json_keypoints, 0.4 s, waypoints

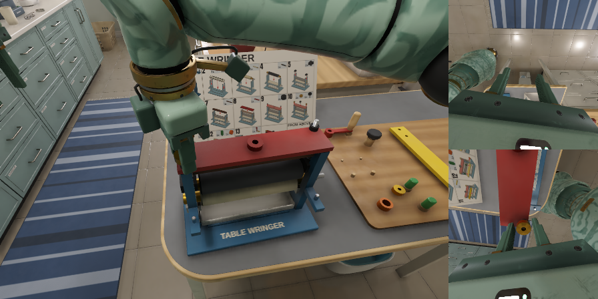R 402 101 249, 1 0 -100, -80 -60 -1, 36. L 496 464 286, -1 1 -100, 100 5 0, 54. Base. Head 7 45. Camera 179 10 499, 70 8 -71, 12 -99 0
{"right": {"points": [400.3, 101.3, 369.3, 423.8, 117.9, 249.5, 379.3, 84.6, 249.1]}, "left": {"points": [497.0, 462.6, 406.1, 533.2, 465.5, 286.0, 459.5, 461.8, 286.3]}, "base": [0.0, 0.0, 0.000], "head": [0.117, 0.791]}

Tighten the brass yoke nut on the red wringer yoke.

{"right": {"points": [400.4, 101.3, 369.7, 404.5, 128.6, 249.6, 398.3, 73.4, 249.7]}, "left": {"points": [496.0, 462.0, 407.0, 532.2, 465.2, 286.9, 458.5, 461.6, 287.2]}, "base": [0.2, 0.1, 0.000], "head": [0.131, 0.795]}
